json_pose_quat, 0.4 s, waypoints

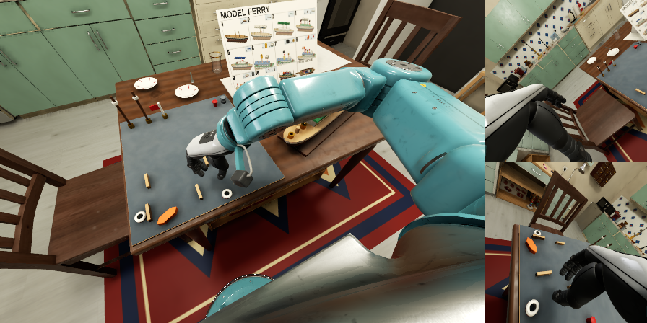R 431 -58 92, 0 0 -100, 72 69 -1, 30, tips 15 24 125, 24 69 125, 7 69 125. L 417 380 400, 0 0 -100, -100 0 0, 96, tips 15 12 123, 21 -106 124, 4 -106 125. Base. Head -26 54. Camera 202 -32 440, 52 -25 -81, -43 -90 0
{"right": {"position": [0.431, -0.058, 0.092], "rotation": [0.001, -0.393, -0.919, 0.002], "gripper": 0.030, "thumb": [0.015, 0.024, 0.125], "index": [0.024, 0.069, 0.125], "middle": [0.007, 0.069, 0.125]}, "left": {"position": [0.417, 0.380, 0.400], "rotation": [0.000, -0.707, 0.707, 0.001], "gripper": 0.096, "thumb": [0.015, 0.012, 0.123], "index": [0.021, -0.106, 0.124], "middle": [0.004, -0.106, 0.125]}, "base": [0.000, 0.000, 0.000], "head": [-0.448, 0.949]}

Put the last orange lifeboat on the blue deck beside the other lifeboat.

{"right": {"position": [0.409, 0.067, 0.057], "rotation": [-0.002, -0.541, -0.841, -0.001], "index": [0.024, 0.070, 0.125]}, "left": {"rotation": [0.000, -0.707, 0.707, 0.000]}, "head": [-0.446, 0.950]}
